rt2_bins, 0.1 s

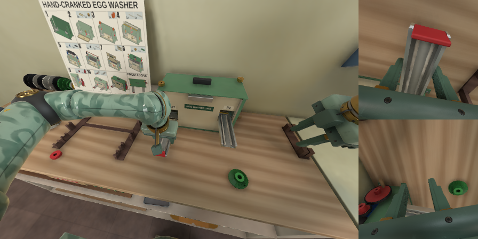R 478 -292 172, 27 14 -95, -96 -8 -28, 37. L 464 125 62, 23 0 -97, -1 100 0, 52. Base. Head 11 45. Camera 200 15 454, 69 13 -71, 19 -98 0

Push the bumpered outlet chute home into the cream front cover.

0 128 128 128 128 128 128 169 132 128 128 128 128 128 158 128 128 128 128 128
